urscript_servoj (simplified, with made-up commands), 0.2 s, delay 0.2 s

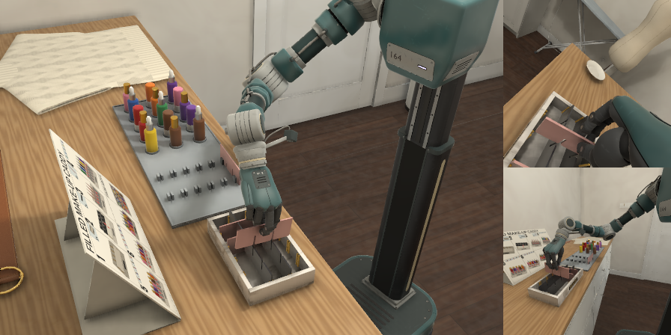R joints 45 22 -49 87 62 -67 -32, 566 34 117, 8 2 -100, 30 95 4, 0, tips 15 39 124, 24 53 126, 6 54 125, -10 42 56, -22 42 51. Torso joints 818. Base. Camera 1141 661 913, -52 -61 -60, -77 64 2
servoj([0.7773, 0.3895, -0.8494, 1.5241, 1.0896, -1.1705, -0.5499])
rq_move(255)
set_thumb([0.015, 0.039, 0.124])
set_index([0.024, 0.053, 0.126])
set_middle([0.006, 0.054, 0.125])
set_ring([-0.010, 0.042, 0.056])
set_little([-0.022, 0.042, 0.051])
set_torso([0.818])
set_base([0.000, 0.000, 0.0000])

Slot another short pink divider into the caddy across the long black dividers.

servoj([0.7535, 0.3834, -0.8450, 1.4763, 1.1306, -1.1336, -0.6292])
set_thumb([0.016, 0.048, 0.122])
set_index([0.023, 0.047, 0.124])
set_middle([0.006, 0.050, 0.123])
set_ring([-0.011, 0.042, 0.057])
set_base([0.000, 0.000, 0.0001])
